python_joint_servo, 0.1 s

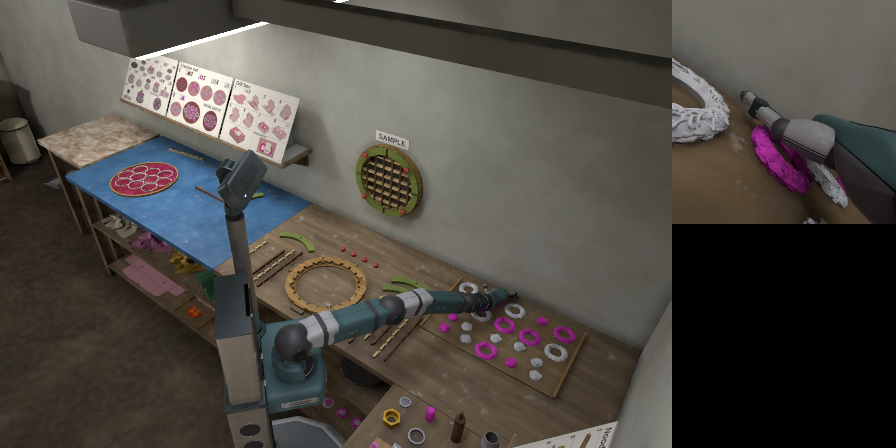R joints -14 86 28 -2 0, 911 225 -17, 48 12 -87, 84 21 50, 36, tips 106 53 71, 21 104 125, 4 104 125. Torso joints 514. Base. Camera -1 -984 1393, 16 79 -59, 98 -20 -1
arm.servo_j([-0.241, 1.506, 0.496, -0.029, 0.001])
arm.gripper.move(0.036)
arm.move_thumb(0.106, 0.053, 0.071)
arm.move_index(0.021, 0.104, 0.125)
arm.move_middle(0.004, 0.104, 0.125)
torso.move(0.514)
base.move(0.000, 0.000, 0.000)

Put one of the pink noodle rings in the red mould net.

arm.servo_j([-0.237, 1.481, 0.544, -0.043, -0.001])
arm.gripper.move(0.038)
arm.move_thumb(0.108, 0.051, 0.070)
arm.move_middle(0.004, 0.103, 0.125)
base.move(0.000, 0.000, 0.001)
